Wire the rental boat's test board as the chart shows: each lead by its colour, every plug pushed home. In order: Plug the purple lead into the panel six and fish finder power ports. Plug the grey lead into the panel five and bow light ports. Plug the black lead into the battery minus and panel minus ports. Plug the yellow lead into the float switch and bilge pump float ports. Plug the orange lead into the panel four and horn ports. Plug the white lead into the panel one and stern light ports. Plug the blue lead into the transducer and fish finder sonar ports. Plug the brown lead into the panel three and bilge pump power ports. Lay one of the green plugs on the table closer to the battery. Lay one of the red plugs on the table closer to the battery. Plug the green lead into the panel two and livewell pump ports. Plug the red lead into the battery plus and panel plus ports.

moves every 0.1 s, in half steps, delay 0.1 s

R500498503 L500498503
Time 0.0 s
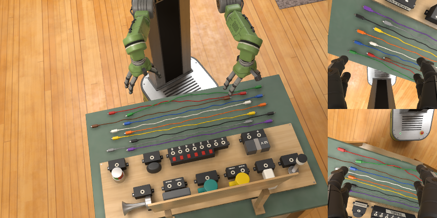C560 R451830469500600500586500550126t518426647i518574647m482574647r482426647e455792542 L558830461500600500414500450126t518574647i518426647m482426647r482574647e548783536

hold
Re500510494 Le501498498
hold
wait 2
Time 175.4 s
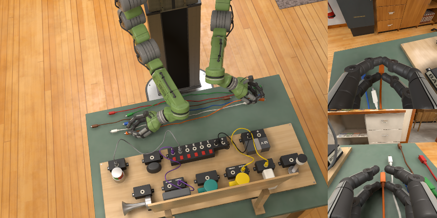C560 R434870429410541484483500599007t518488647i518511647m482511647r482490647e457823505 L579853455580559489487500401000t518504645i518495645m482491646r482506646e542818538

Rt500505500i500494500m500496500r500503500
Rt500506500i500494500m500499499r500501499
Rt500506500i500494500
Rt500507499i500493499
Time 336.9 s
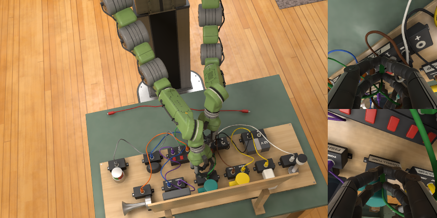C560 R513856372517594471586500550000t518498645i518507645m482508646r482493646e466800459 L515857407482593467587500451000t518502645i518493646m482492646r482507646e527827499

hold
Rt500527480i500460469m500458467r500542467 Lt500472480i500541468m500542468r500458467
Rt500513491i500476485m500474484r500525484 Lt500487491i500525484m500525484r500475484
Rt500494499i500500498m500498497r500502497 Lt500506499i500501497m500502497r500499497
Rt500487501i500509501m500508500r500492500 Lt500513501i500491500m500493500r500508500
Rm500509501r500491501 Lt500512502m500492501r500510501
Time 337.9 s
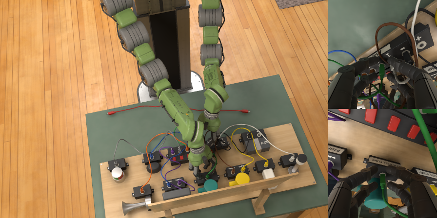C560 R513857372517594471586500550015t518484647i518515646m482517647r482483647e466800459 L515857407482593468587500451016t518518647i518485646m482483647r482517647e527827499

R491484516m500498500 L507484514
R488468524502498501500 L513470522501502498500
R482448530502494504500m500499500 L517450530501504496500t500499499i500501499m500502499r500497499
R481436528504486514500 L517436530505512485500t500493498i500508497m500509497r500490496
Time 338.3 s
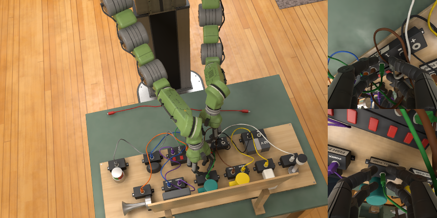C560 R511853375517595472586500551015t518484647i518515646m482515647r482484647e465803461 L517853410482593468586499450018t518519647i518485646m482484647r482516647e528827500

R482432524509472526500 L515434523511526472500t500488496i500515494m500516494r500484493
R479432522513462534500 L514434517514538465500t500486494i500519491m500519491r500481491
R468434525514458539500e514454483 L517436517517540462500t500503502i500493503m500493503r500508503e484414479
R449440535514458539500e515478489 L522442521517538462500e486408498
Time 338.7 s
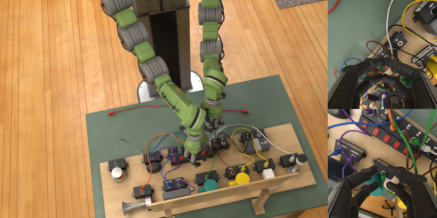C560 R506839380503598480571512569015t518484647i518515646m482515647r482484647e467798459 L521839415496597477573487433000t518509643i518497641m482494643r482505643e527819497

R428448547513462537500 L531450529516536463500m500491503
R412460557511466533500 L535460533512532468500
R406474561511472528500 L537472534511528472500
R403484562509476523500 L537484534510522477500
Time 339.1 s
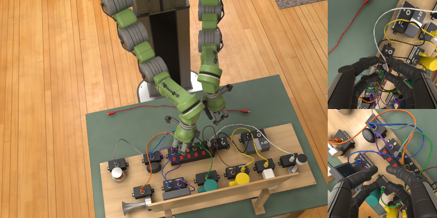C560 R490829390484598485546521586015t518484647i518515646m482515647r482484647e466799461 L529829421515598485549479416014t518515647i518485647m482485646r482515646e525803499

R397490565509478523500 L537492534508520481500
R397494568509480523500 L537496534508518481500
R402498569509482521500 L537498534507518482500
R405504568507482519500 L535504533507518482500
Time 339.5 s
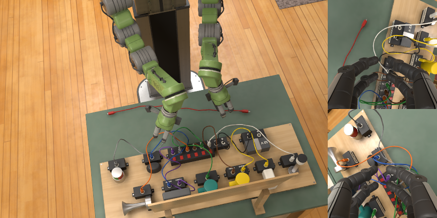C560 R469827404472595485528523593015t518484647i518515646m482515647r482484647e456798475 L537827428527595488533479408014t518515647i518485647m482484646r482515647e525800505

R406508570507482519500 L533508536507516482500
R409512572509484521500 L530512536506516481500
R412516578509484521500e455502583 L527514536506516481500e501530533
R417520582509482521500 L523520538507518482500e500536534
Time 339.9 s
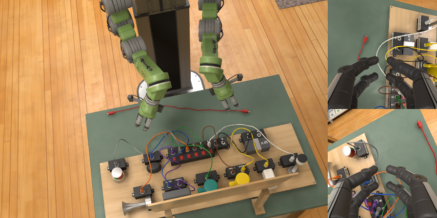C560 R449829419462591485513521597015t518484647i518515646m482515647r482484647e445801492 L544829435538592487518479404014t518515647i518485647m482484646r482515647e526803512

R423526584509480521500 L517526541507518482500
R432534589509480521500 L512534542508520481500
R442542593507478522500 L506542542508520478500
R455552596510476525500 L501552543510522477500
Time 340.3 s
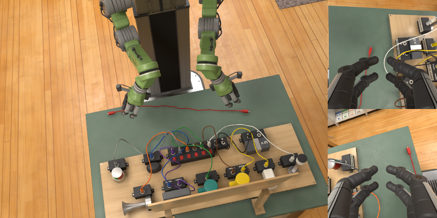C560 R433835437453586482495518598015t518484647i518515646m482515647r482484647e436807512 L548836444548587486501483401014t518515647i518485647m482484646r482515647e526810522

R465560596511476528500 L493558542510524477500
R476566587511474528500 L489564538509526474500
R487572573511472528500 L485570530509526474500
R494566553508474525500 L487564521510524477500
